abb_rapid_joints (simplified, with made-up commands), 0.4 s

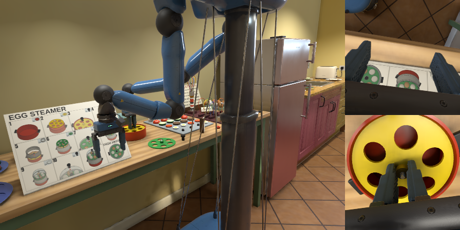R joints -50 44 40 0 -84 51, 464 232 65, 0 -1 -100, 3 100 -1, 19. L joints 82 -6 122 0 -115 -82, 121 513 107, 0 1 -100, 0 100 1, 94. Torso joints 809. Base. Camera -663 811 446, 76 -60 -25, -63 -78 -5
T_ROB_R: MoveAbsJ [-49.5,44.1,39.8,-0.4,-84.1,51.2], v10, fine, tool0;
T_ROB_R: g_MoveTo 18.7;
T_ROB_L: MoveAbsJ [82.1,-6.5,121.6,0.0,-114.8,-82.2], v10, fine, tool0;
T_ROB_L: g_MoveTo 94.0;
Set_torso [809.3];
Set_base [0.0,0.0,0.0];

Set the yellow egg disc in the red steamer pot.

T_ROB_R: MoveAbsJ [-49.5,44.1,39.5,-0.3,-83.7,51.1], v10, fine, tool0;
T_ROB_R: g_MoveTo 39.7;
T_ROB_L: MoveAbsJ [82.1,-6.4,121.6,0.0,-114.9,-82.2], v10, fine, tool0;
Set_base [0.1,0.1,0.0];
